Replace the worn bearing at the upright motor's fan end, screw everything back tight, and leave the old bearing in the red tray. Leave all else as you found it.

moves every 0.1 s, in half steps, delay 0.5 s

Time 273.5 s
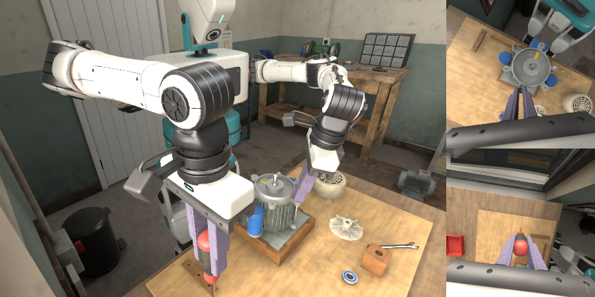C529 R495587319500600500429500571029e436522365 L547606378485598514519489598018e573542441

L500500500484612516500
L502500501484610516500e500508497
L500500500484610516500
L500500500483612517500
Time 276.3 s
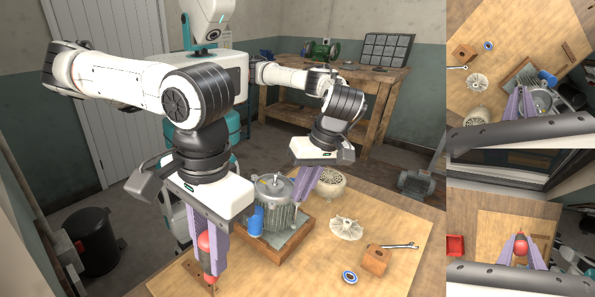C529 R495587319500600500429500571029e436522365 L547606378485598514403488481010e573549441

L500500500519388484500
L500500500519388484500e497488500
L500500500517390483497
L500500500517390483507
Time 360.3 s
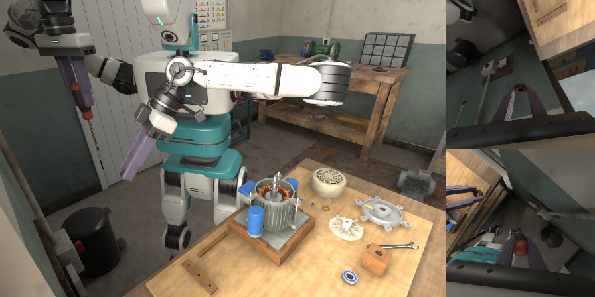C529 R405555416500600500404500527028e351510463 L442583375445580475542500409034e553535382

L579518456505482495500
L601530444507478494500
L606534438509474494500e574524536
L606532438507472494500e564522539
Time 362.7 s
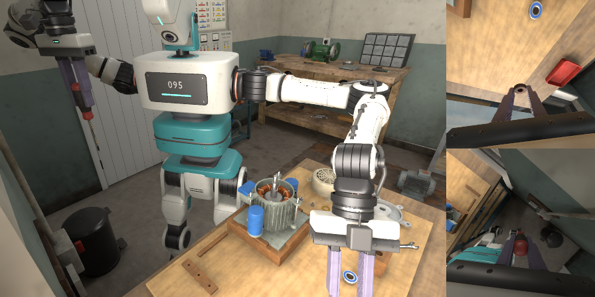C529 R406555416500600500404500527028e351510463 L558618308496586450599498489034e592553410

L595530443490476501500
L564536462490480501500
L530540480492484500500
L508524492
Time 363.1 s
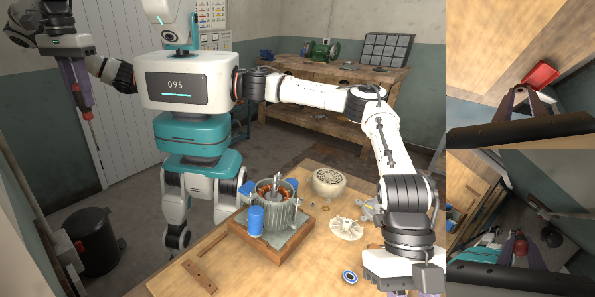C529 R406555416500600500404500527028e351510463 L581625294507583445599498510034e588555404

L499508496
hold
L498500501
hold
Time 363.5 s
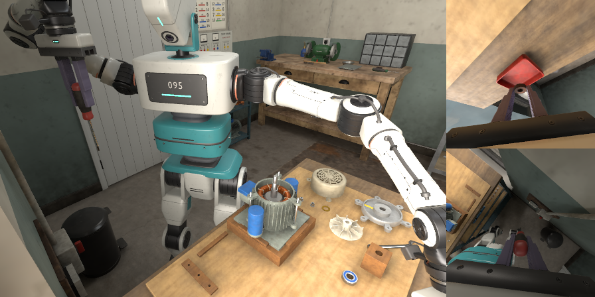C529 R406555416500600500404500527028e351510463 L596633286515580442597500525034e582560397

hold
L500522500
L499544498
L499546496
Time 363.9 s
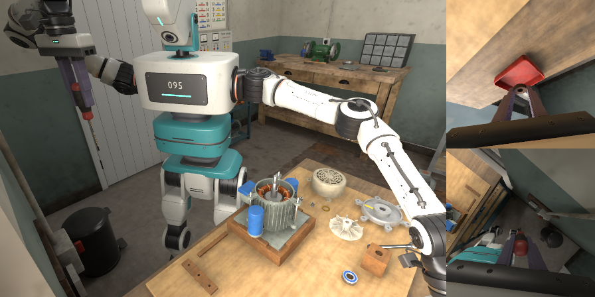C529 R406555416500600500404500527028e351510463 L596634285516580442597500526034e581560397

L499538498
L500530500
L500522500
L500512500
hold
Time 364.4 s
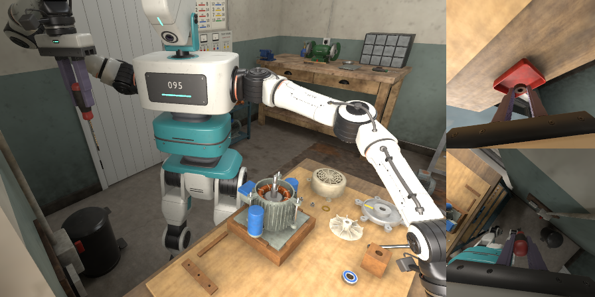C529 R406555416500600500404500527028e351510463 L596640285516580442597500526034e579564395

hold
hold
L500508500502500499512
hold
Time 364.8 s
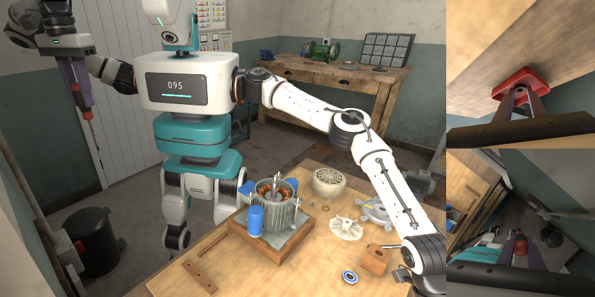C529 R406555416500600500404500527028e351510463 L596646285516580441597500526034e577567394

hold
hold
hold
hold
L500500500
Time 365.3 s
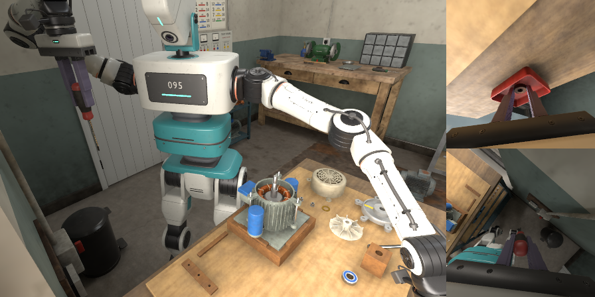C529 R406555416500600500404500527028e351510463 L596646285516580442597500526034e577567394

L500488500
L500466500500500500504
L500444500e517466508
L485438504502498501500
L458448511507496504500
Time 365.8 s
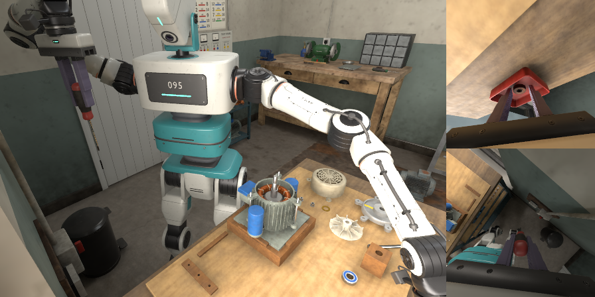C529 R406555416500600500404500527028e351510463 L596646285516580442597500526046e577567394

L431454521512496507500
L408452527517496508500
L397450532519494507500
Re502500499 L391452533519494509500e483468484
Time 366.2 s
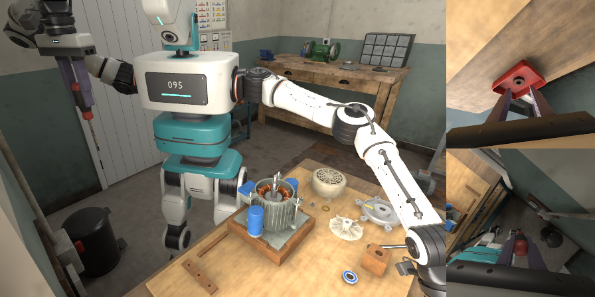C529 R406554416500600500404500527028e351510463 L595636285516580442596500526050e580561396

L389452534519494509500e475468478
L389450532519494509500e469468475
L388450532519494509500
L389452534521494509500
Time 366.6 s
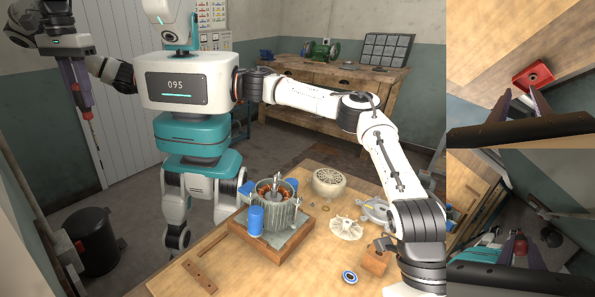C529 R406555416500600500404500527028e351510463 L576625291514587452595502530050e581554396

L391452533521492509500
L391450533519492507500
L391450533519494507500
L391448533520494507500e428466472
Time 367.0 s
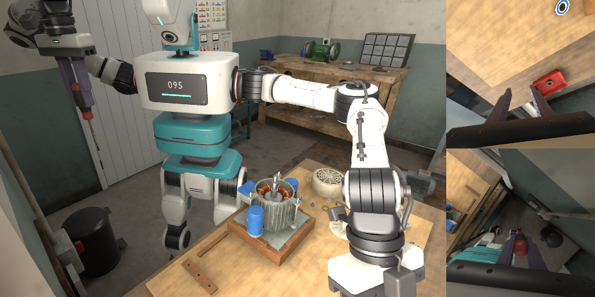C529 R406555416500600500404500527028e351510463 L552614298510593465594503535050e575547391

L391450533520494507500
L392448531519494507500
L399452531518494506500
L408458529516494506500
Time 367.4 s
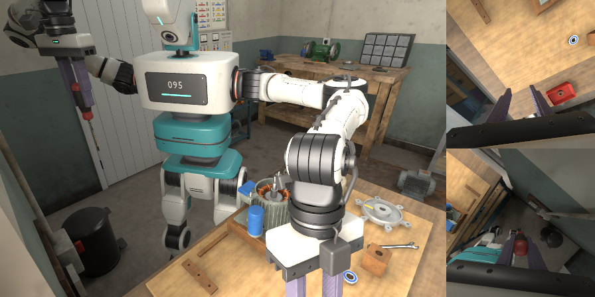C529 R406555416500600500404500527028e351510463 L528603306506598480591503541050e562542384

L435470520511496503500
L473488507506498500500
L496498501
hold
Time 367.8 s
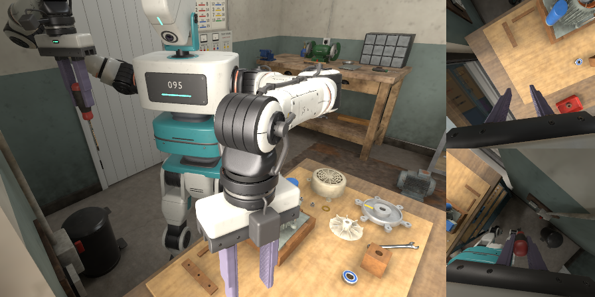C529 R406555416500600500404500527028e351510463 L504592313502600495589501546050e544536379

hold
hold
B500500501
B500500508
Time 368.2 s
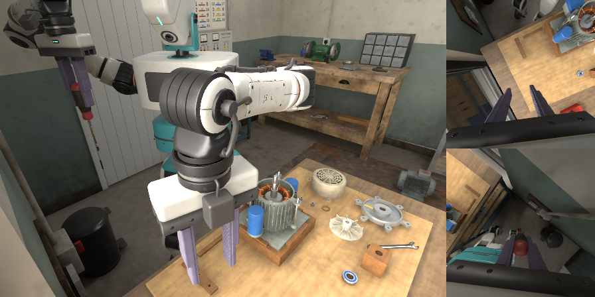C529 R406555416500600500404500527028e351510463 L496588316501600501588499548050e535535378

B500500520
B500500535
L504500501 B500500548
R504500499 B500500558
L502500500 B500500565
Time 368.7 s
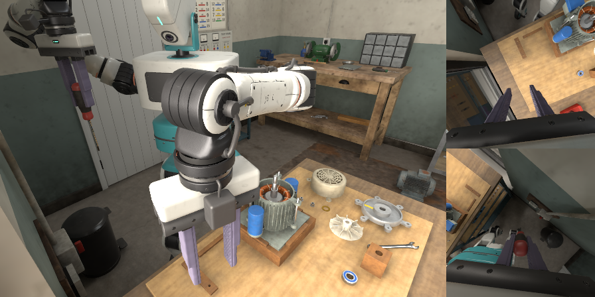C529 R406555416500600500403500526028e351510461 L497588316501600500588499548050e536535378

L502500500 B500500569
B500500571
R500498500 B500500569
B500500564
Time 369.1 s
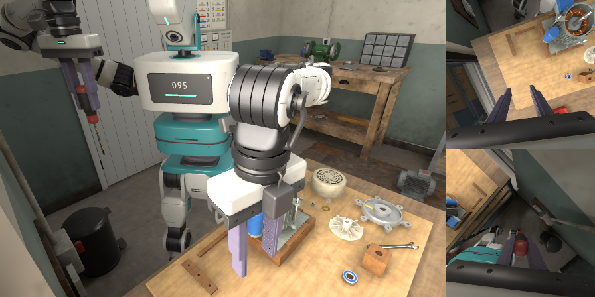C529 R416555407500600500401500512028e355510445 L520588321501600500580499560050e550535388

B500500557
L498500500 B500500547
B500500534
R498500500 L496500499 B500500520
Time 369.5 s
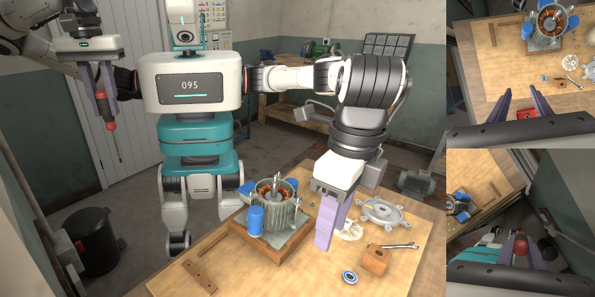C529 R434555396500600500400500491028e366510420 L554588335500600500565500576050e569535407

L496500499500500500500
L496500499
hold
hold
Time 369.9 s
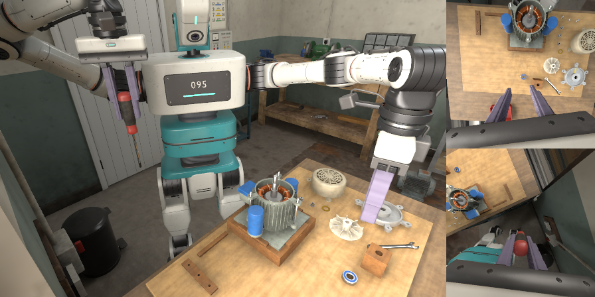C529 R447555391500600500403500476028e376510405 L574588349500600500553500585050e579535422

hold
L500528500
L500558500
L502584501
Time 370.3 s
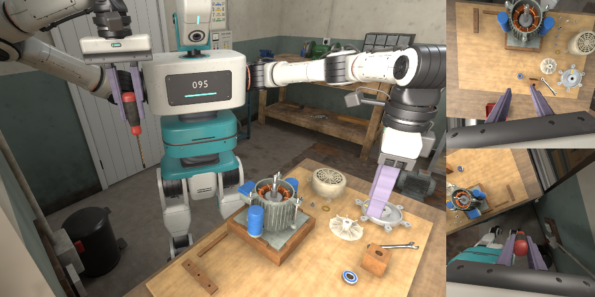C529 R447555391500600500403500475028e377510404 L575588350500600500552500585050e579535423

L500598500
L500604500
L500604500e509542505
L500604500e505540503
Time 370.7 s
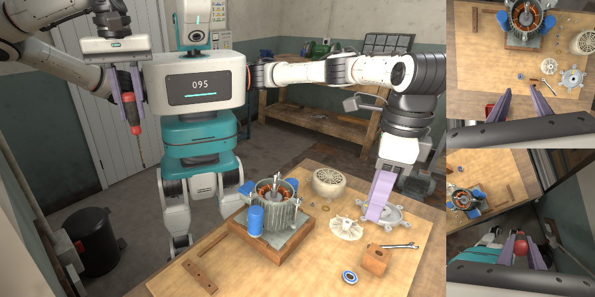C529 R447555391500600500403500475028e377510404 L575594350500600501552500585050e581538424

L500600500
L500580500
L500556500498500499500
L500526500
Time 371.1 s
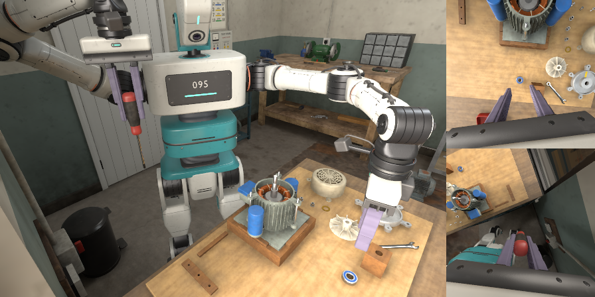C529 R448555391500600500403500475028e377510404 L575617350500600501552499585050e584549424

hold
hold
L500500500
hold
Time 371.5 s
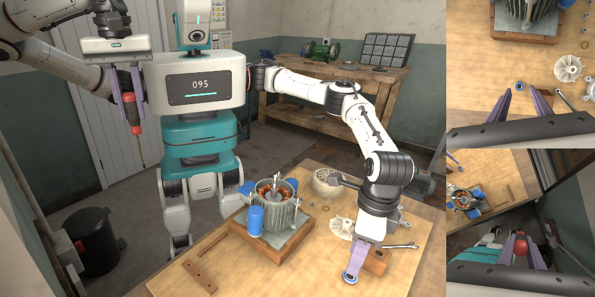C529 R448555391500600500403500475028e377510404 L575635350500600500552500585050e583557424

hold
L501516496
L500534494
L500536494
L499528496
L500524500
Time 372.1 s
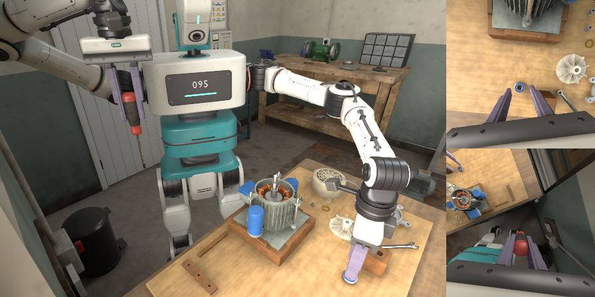C529 R448555391500600500403500475028e377510404 L575636350500600500552500585050e584558424

L500522500
hold
L500504500
L500500500500500500460
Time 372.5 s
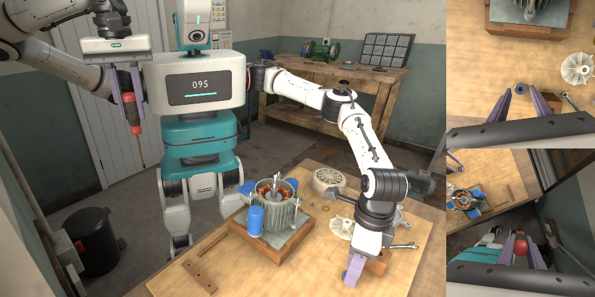C529 R448555391500600500403500475028e377510404 L575643349500600500552500585050e581562422

L500500500500500500460
L500500500500500500460
hold
L500500500500500500467
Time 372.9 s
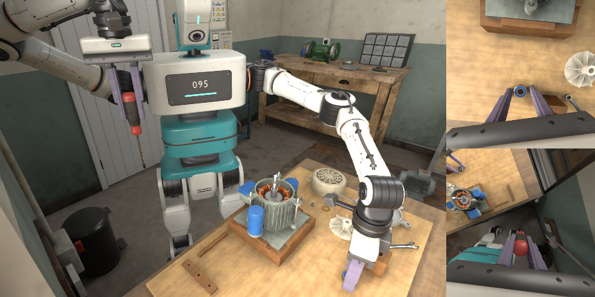C529 R448555391500600500403500475028e377510404 L575646349500600500552500585050e581563422

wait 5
L500486500
L500468500
L500440500e508462500
L500420500
L502402501
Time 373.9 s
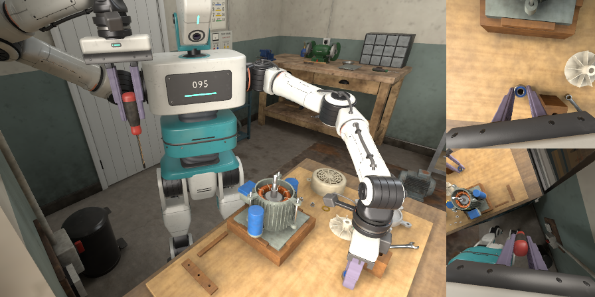C529 R448555391500600500403500475028e377510404 L575646349500600500552500585033e581563422

L500392500
L500388500
L498390499
L500390500e486446498
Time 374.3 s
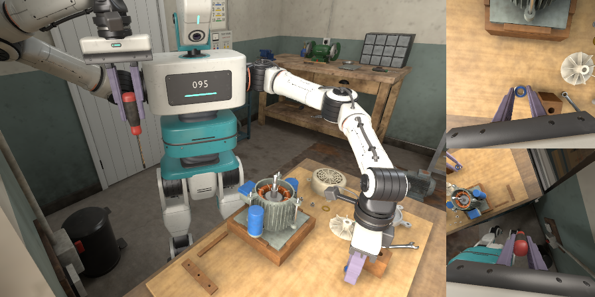C529 R448555391500600500403500475028e377510404 L575636349500600500552500585033e583556423

L500392500e479446492
L499406502e479456492
L499428502e481466493
L500462500e487480494
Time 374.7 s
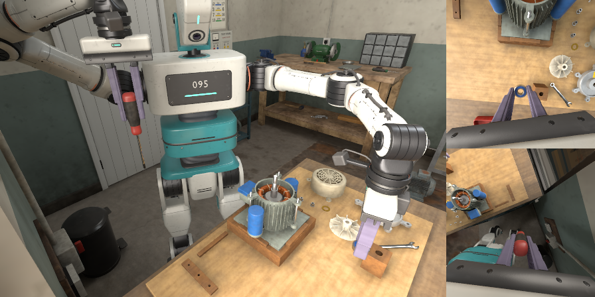C529 R448555391500600500403500475028e377510404 L576612349500600500552500585033e583546424

hold
hold
hold
L500500500
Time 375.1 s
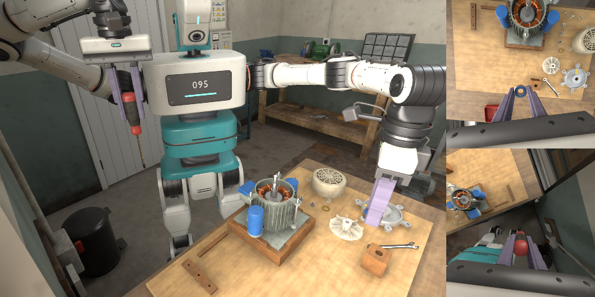C529 R447555391500600500403500475028e377510404 L575590349500600500552500585033e579536423

B500500504
B500500516
B500500533
L504500501 B500500548
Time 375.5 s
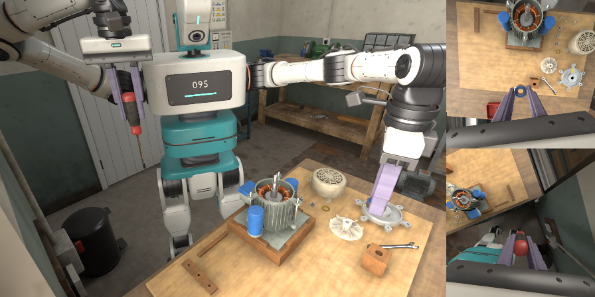C529 R448555391500600500403500475028e377510404 L575587349500600500552500585033e578535422

R504500501 B500500559
L501500503 B500500565
B500500565
R500498500 B500500559
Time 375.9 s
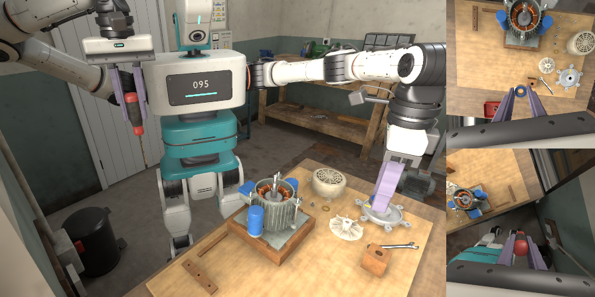C529 R452555390500600500405500470028e381510399 L582587354500600500548500588033e581535428

B500500548
B500500534
B500500518
L500498497
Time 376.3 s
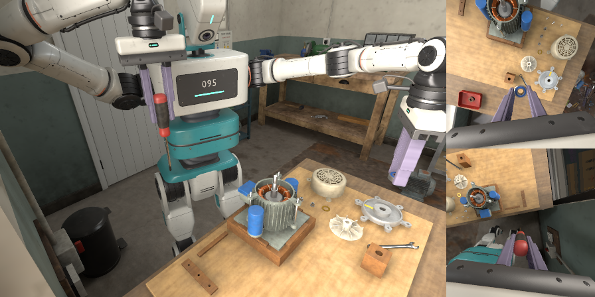C529 R470555388500600500412500452028e399510383 L605587378500600500530500595033e589535450

R496500499 L498498496
L497500498
R500500500
hold
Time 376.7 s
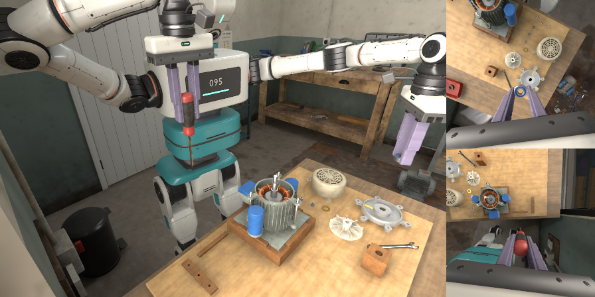C529 R481555388500600500418500443028e410510375 L615587393500600500519501598033e592535463

hold
hold
R505512472500516500500 L461500499
R513528440500534500500 L421502498
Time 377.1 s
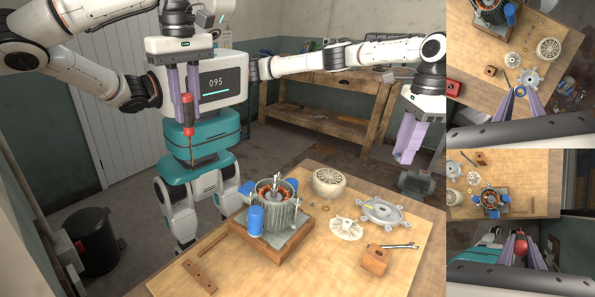C529 R480555388500600500418500443028e409510375 L615587392500600500519500598033e592535462

R516538418500546500500 L395502496
R519544408500554500500 L380502496
R522546403498556499500 L375502497e495492497
R522544400497556500500 L374504498e489490487
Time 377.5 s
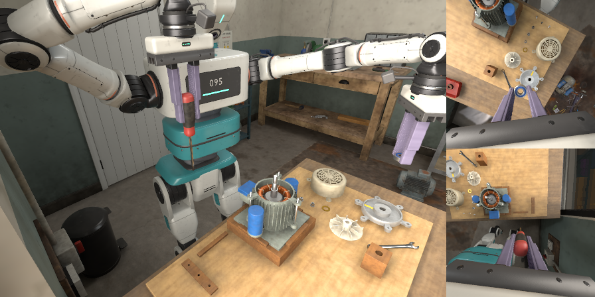C529 R481556385500600500415500447028e410511375 L611587392500600500519500598033e593535464

R521544402497558500500 L374502498e483490478
R522546403498558499500 L373502496e476490468
R522546403498556499500 L374502494e469490464
R522546400498556499500 L377504496e465492460
